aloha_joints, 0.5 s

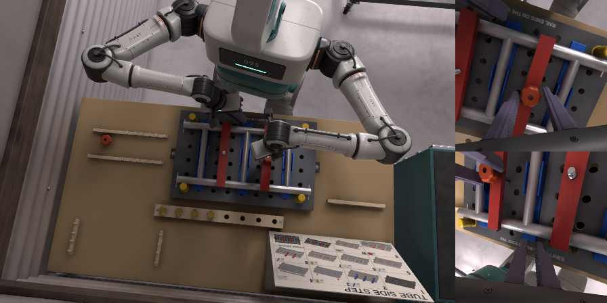R joints 105 36 -98 137 -80 55 87, 252 4 904, -9 44 -89, 18 -88 -45, 16. L joints 105 40 -91 122 104 -91 119, 355 134 925, 0 0 -100, -61 79 0, 47. Torso joints 287. Base. Camera 659 95 2110, -23 -8 -97, -30 95 -1
[1.824, 0.705, -1.593, 2.126, 1.812, -1.594, 2.083, 0.37, 1.830, 0.620, -1.713, 2.383, -1.393, 0.962, 1.523, 0.12, 0.287, 0.000, 0.000, 0.000]

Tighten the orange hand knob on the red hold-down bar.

[1.859, 0.702, -1.632, 2.123, 1.827, -1.566, 2.425, 0.20, 1.787, 0.621, -1.756, 2.396, -1.478, 0.920, 1.540, 0.12, 0.287, 0.000, 0.000, 0.000]
